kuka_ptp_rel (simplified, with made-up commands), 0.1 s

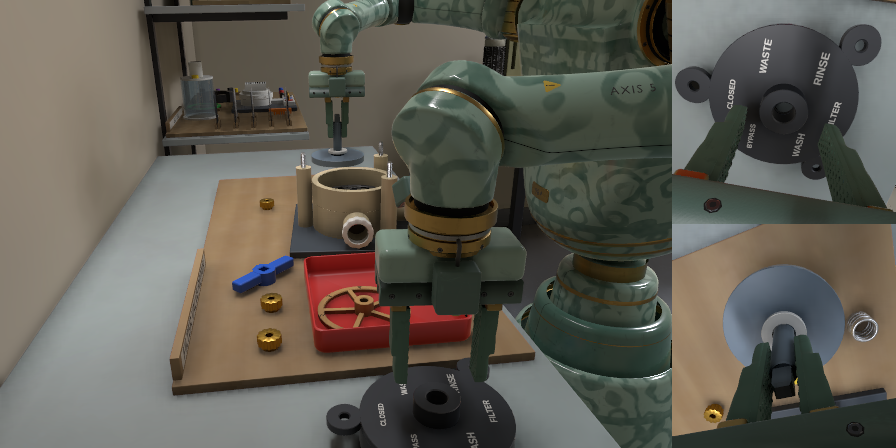R joints 111 53 -104 110 -117 99 121, 485 -254 130, 0 0 -100, -100 10 0, 17. L joints 83 73 -78 90 117 -102 -48, 489 480 81, 0 -1 -100, -99 11 0, 57. Torso joints 251. Base. Camera 622 858 372, -11 -92 -37, -99 12 -2

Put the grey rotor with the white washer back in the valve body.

R: PTP_REL {A1 1.54, A2 -2.59, A3 1.32, A4 -0.60, A5 1.07, A6 2.21, A7 0.93}
R: GRIP(0.0)
